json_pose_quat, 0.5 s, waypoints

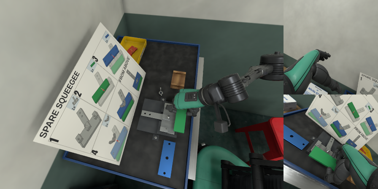R 463 -170 44, -1 0 -100, 100 0 -1, 20, tips 17 23 106, 17 70 107, 6 45 63, -10 42 56, -22 42 51. L 510 271 338, 77 -52 -36, -63 -65 -42, 96, tips 15 12 123, 21 -106 124, 4 -106 125, -13 -107 122, -28 -104 102. Camera 516 60 591, 18 -45 -88, -97 -24 -8
{"right": {"position": [0.463, -0.170, 0.044], "rotation": [0.002, -0.706, -0.708, 0.004], "gripper": 0.020, "thumb": [0.017, 0.023, 0.106], "index": [0.017, 0.070, 0.107], "middle": [0.006, 0.045, 0.063], "ring": [-0.010, 0.042, 0.056], "little": [-0.022, 0.042, 0.051]}, "left": {"position": [0.510, 0.271, 0.338], "rotation": [0.035, 0.712, -0.417, 0.564], "gripper": 0.096, "thumb": [0.015, 0.012, 0.123], "index": [0.021, -0.106, 0.124], "middle": [0.004, -0.106, 0.125], "ring": [-0.013, -0.107, 0.122], "little": [-0.028, -0.104, 0.102]}}

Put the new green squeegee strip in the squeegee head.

{"right": {"position": [0.470, -0.172, 0.038], "rotation": [-0.013, -0.703, -0.711, 0.020], "gripper": 0.005, "thumb": [0.017, 0.033, 0.103], "index": [0.019, 0.059, 0.103], "middle": [0.006, 0.045, 0.062], "ring": [-0.011, 0.042, 0.057], "little": [-0.021, 0.041, 0.051]}, "left": {"position": [0.509, 0.271, 0.339]}}
